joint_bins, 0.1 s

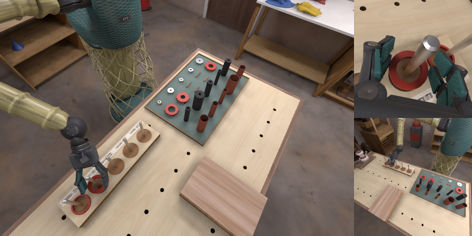R joints 124 64 28 110 -145 -46 -82, 798 -530 983, 69 -26 -68, -36 -93 0, 70. Torso joints 740. Base. Camera 1072 -382 1697, -37 35 -86, 63 78 4

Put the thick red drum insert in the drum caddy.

127 128 128 128 127 128 129 137 128 128 128 128
